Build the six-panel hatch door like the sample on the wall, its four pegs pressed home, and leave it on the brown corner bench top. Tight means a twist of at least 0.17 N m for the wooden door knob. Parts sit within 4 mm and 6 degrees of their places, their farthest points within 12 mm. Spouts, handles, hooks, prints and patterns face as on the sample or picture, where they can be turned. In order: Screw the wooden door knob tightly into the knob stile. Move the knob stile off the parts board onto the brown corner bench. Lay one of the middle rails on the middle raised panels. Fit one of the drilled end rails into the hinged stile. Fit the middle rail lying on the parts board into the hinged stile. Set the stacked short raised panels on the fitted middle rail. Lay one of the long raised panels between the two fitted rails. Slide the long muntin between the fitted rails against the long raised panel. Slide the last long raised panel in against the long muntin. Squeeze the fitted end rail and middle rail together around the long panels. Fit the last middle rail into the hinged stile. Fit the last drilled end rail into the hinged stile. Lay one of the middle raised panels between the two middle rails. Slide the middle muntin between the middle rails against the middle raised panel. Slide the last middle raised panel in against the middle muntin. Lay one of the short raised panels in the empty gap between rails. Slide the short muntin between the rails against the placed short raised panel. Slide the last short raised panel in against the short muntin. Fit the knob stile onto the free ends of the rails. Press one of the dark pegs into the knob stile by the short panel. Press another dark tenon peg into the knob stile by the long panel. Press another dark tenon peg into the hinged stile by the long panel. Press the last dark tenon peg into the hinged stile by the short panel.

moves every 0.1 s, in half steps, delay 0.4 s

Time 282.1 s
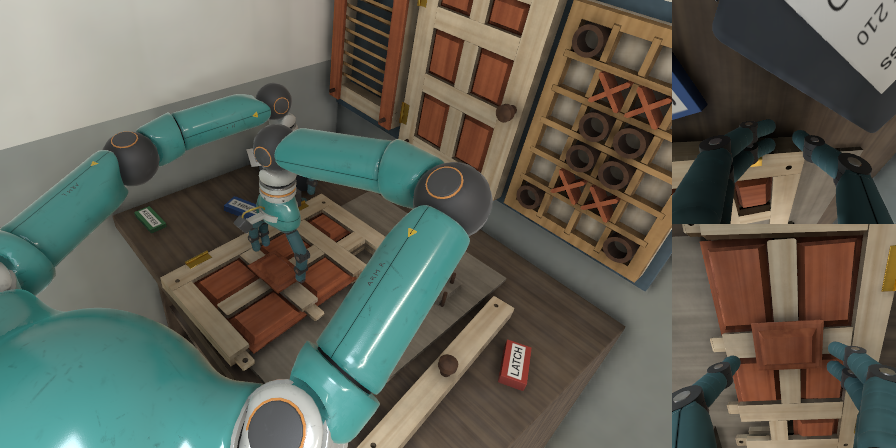C540 R482664418500600500430500571096t500443646i512556647m488556647e539592371 L490675483530596499566481573018t500518646i512483647m488483646e417626436

R500526500
R500524500
R500514500
hold
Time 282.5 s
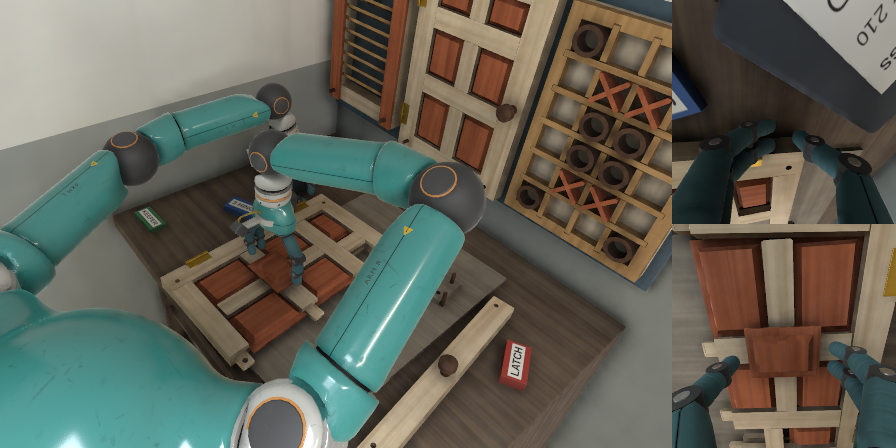C540 R480667418500600500429500570097t500442646i512556647m488557647e538593373 L490675483530596499565481573018t500518646i512483647m488483646e417626436

hold
R500502500t500505500i500496500m500497500
R500504500i500495500m500496500
R500504500t500505500
